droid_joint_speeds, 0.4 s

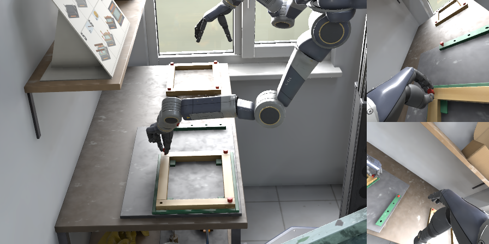R joints 64 54 -68 126 42 -98 37, 432 -231 338, 0 0 -100, 100 0 0, 96, tips 15 -12 123, 21 106 124, 4 106 125, -13 107 122, -28 104 102. L joints 0 34 -3 49 35 -63 -64, 584 97 61, 0 0 -100, -56 83 0, 6, tips 15 -35 124, 24 -57 126, 6 -56 125, -10 -43 56, -22 -42 51. Torso joints 725. Base. Camera 285 1625 1049, 13 -86 -50, -99 -12 -5

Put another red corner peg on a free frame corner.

[0.00, 0.00, 0.00, 0.00, 0.00, 0.00, 0.00, 0.00, 0.000, 0.000, 0.000, 0.000, 0.000, 0.000, 0.000, 0.000, 0.000, 0.000, 0.000, 0.000, 0.000, 0.000, 0.000, 0.00, 0.00, 0.00, 0.03, -0.01, -0.02, 0.02, 0.87, -0.007, 0.045, 0.011, 0.006, -0.038, 0.011, 0.000, -0.021, 0.003, 0.000, 0.000, 0.000, 0.000, 0.000, 0.000, 0.000, 0.000, 0.000, 0.000]
